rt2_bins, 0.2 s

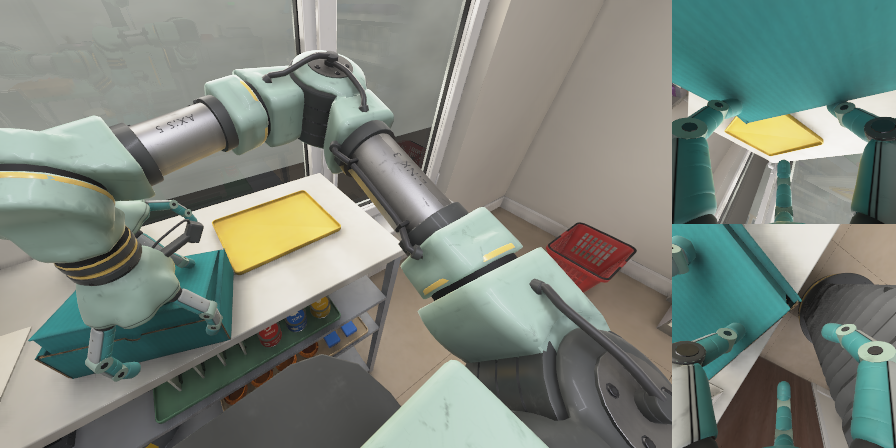R 374 35 942, 6 0 -100, -100 4 -6, 96, tips 0 -56 147, 48 28 147, -49 28 147. L 565 -1 924, 2 -46 -89, 37 83 -42, 104, tips 0 61 147, 50 -30 147, -53 -31 147. Base. Camera 95 -49 1287, 61 -45 -65, -59 -81 0

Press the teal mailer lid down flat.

0 127 128 118 128 128 128 83 128 128 128 128 128 128 128 128 128 128 128 128 128 128 128 64 128 128 128 128 128 128 128 128 128 128 128 128
